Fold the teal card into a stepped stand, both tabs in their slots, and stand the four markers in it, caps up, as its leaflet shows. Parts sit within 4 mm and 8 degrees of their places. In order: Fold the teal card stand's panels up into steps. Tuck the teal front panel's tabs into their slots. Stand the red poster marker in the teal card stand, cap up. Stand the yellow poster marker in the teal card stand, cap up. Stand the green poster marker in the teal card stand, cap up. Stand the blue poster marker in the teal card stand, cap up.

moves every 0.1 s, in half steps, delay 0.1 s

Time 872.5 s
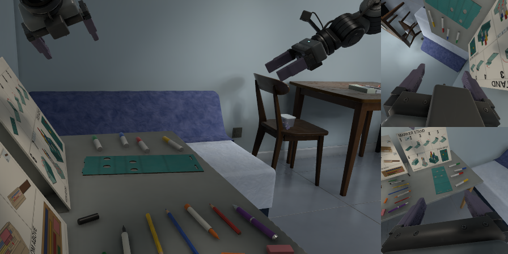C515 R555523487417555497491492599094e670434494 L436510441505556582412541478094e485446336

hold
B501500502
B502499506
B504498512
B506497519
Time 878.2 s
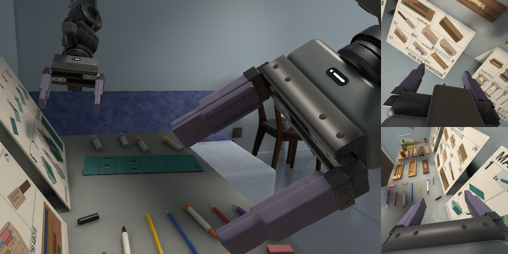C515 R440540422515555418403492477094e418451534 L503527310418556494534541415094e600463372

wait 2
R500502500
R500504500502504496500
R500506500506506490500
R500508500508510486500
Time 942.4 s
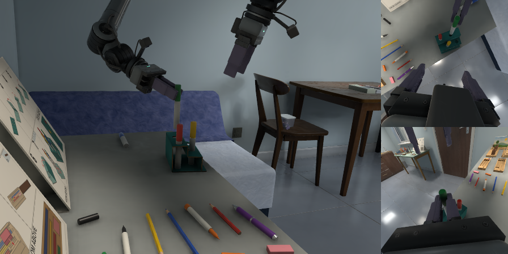C515 R493542483582537456452500412015e448459561 L527524468470595510533500594094e612449425

hold
hold
R500502500500502500507
R500508500
R502512500500500502500
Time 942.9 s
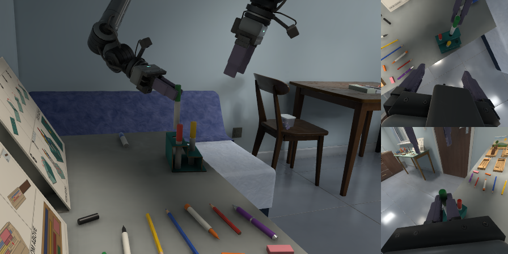C515 R493543483581537455451500413015e448459561 L527524468470595510533500594094e612449425

R502512498
R502510500
R500510500500500502500
R500512500
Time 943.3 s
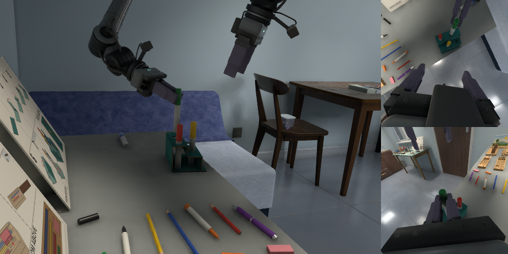C515 R493545483581538455452500412015e449460560 L527524468470595510533500594094e612449425

R502512500
R500510500
R500510500
R500512500
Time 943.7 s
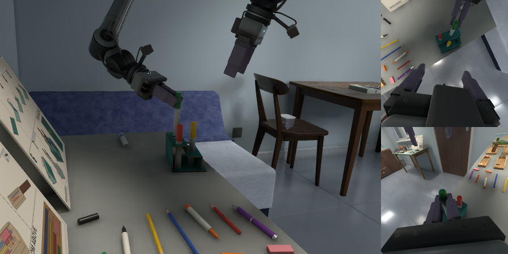C515 R493548483581539455452499412015e449462559 L527524468470595510533500594094e612449425

R500512500
R500512500
R500510500
hold
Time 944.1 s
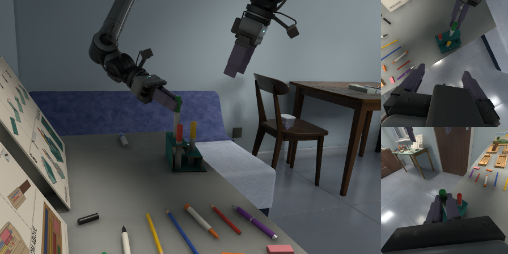C515 R493550483581539455452499412015e449463558 L527524468470595510533500594094e612449425

hold
R500518500e494506488
R500538500
R500552498
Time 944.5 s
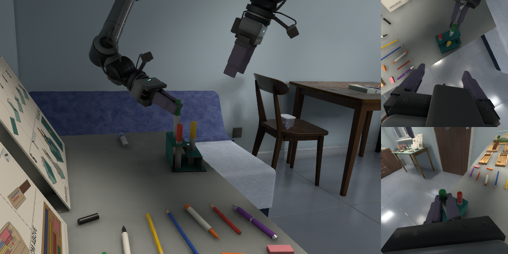C515 R493555483581538455452499412015e448465555 L527524468470595510533500594094e612449425

R502558500
R502548500
R502536500502500502517
R500520502
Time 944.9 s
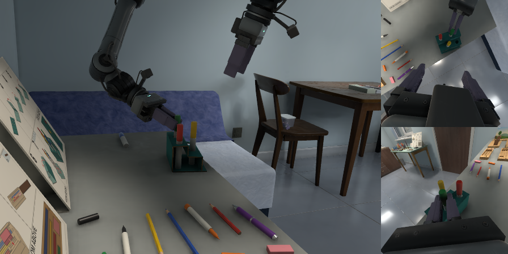C515 R493565483581539455452500413015e450471547 L527524467470595510533500594094e612449425

R500506500500500500500
hold
hold
hold
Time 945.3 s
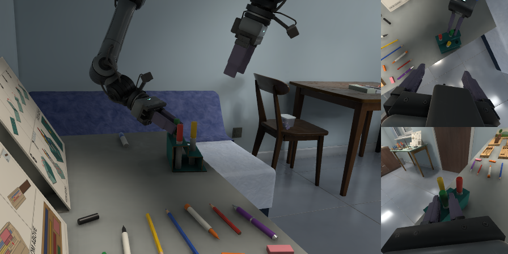C515 R493566483581539455452500413032e450472546 L527524468470595510533500594094e612449425

hold
hold
R496498502
R478490514
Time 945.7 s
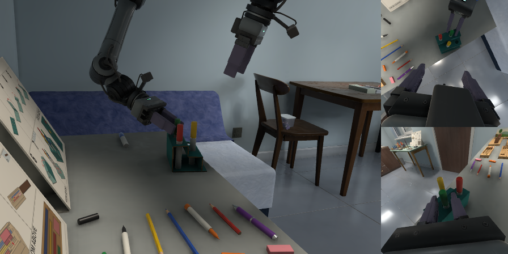C515 R493566483581539455452500413032e449471547 L527524468470595510533500594094e612449425

R454480528498496504504
R436480547486480518500
R429484563474460532500
R439496565464448542500
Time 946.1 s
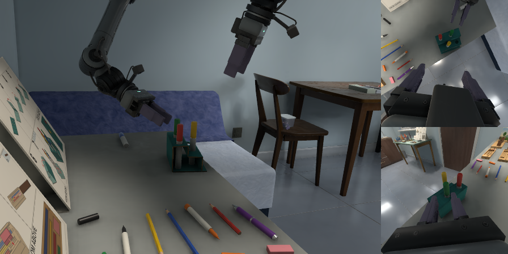C515 R481562493581546463467485407032e442464550 L527524468470595510533500594094e612449425

R453508562460440546500
R461514558460438550500
R460514556458438550500
R457512560458438550500
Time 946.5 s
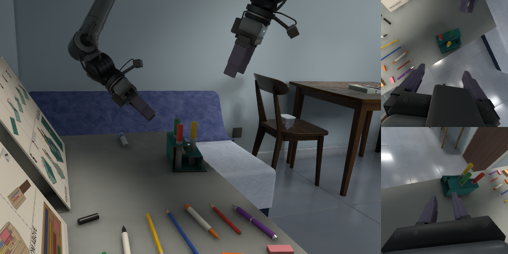C515 R471564506573566482522453414036e436455556 L527524467470595510533500594094e612449425

R456512556458438552500
R456512554458438552500e496442544
R456512552460438550500
R452510550458438550500
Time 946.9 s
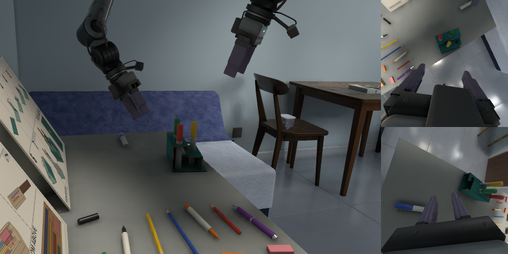C515 R461567518549586487574451454036e436443565 L527524468470595510533500594094e612449425

R454508550458438550500
R456510550458438552500
R456514544458440550500
R462538534462446546500
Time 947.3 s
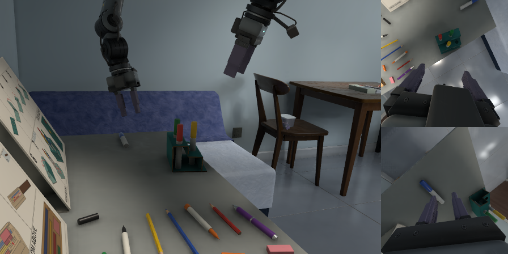C515 R451569529523594475597478507036e440433573 L527524468470595510534500594094e612449425

R470562522468456538500
R486564508480472522500
R496548498492490510500
R500526496
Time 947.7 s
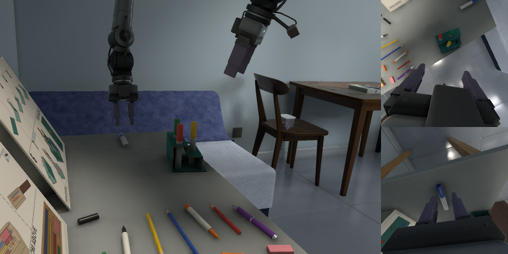C515 R447581532512593464595500531036e443442571 L527524467470595510533500594094e612449425

R502510498500500500500
hold
hold
hold
hold
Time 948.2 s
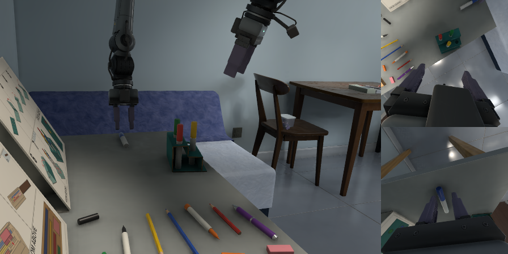C515 R447583531512593464595500531036e443443570 L527524468470595510533500594094e612449425

R496510490500498500500
R492522480500496500500
R494528480500496500500
R498526490500498500464
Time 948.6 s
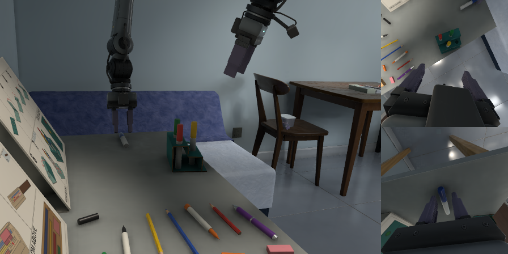C515 R446587528513593464594500533036e443447568 L527524467470595510533500594094e612449425

R500514500
hold
hold
R500500500
hold
